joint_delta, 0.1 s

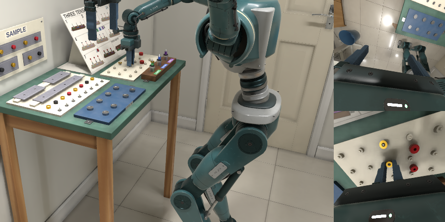R joints 99 27 -116 83 -79 70 -127, 523 -147 888, 0 0 -100, -2 -100 0, 17. L joints 10 130 1 94 130 -98 4, 333 464 1205, 0 0 -100, 0 -100 0, 110. Torso joints 386. Base. Camera -126 1332 1466, 26 -85 -45, -95 -32 5

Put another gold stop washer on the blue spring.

R503501501501502503500496 B500500500
